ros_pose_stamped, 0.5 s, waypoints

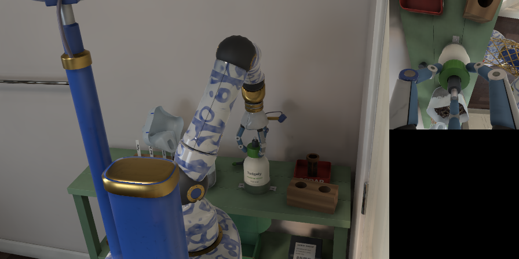R 482 -99 161, 0 0 -100, -91 42 0, 53, tips 0 -34 146, 30 17 146, -30 18 146. Base. Camera -772 -336 900, 84 30 -45, 29 -95 -10
pose: {position: {x: 0.4822, y: -0.0989, z: 0.1606}, orientation: {x: 0.540, y: -0.842, z: 0.001, w: 0.000}}
gripper: {position: 0.0528}
thumb: {thumb_x: 0.0000, thumb_y: -0.0341, thumb_z: 0.1461}
index: {index_x: 0.0300, index_y: 0.0170, index_z: 0.1463}
middle: {middle_x: -0.0297, middle_y: 0.0179, middle_z: 0.1462}
base: {forward: 0.0000, left: 0.0000, turn_left: 0.000}

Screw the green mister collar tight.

pose: {position: {x: 0.4822, y: -0.0988, z: 0.1608}, orientation: {x: 0.009, y: -1.000, z: 0.000, w: 0.000}}
gripper: {position: 0.0358}
thumb: {thumb_x: 0.0000, thumb_y: -0.0091, thumb_z: 0.1361}
index: {index_x: -0.0020, index_y: -0.0010, index_z: 0.1303}
middle: {middle_x: 0.0013, middle_y: -0.0011, middle_z: 0.1302}
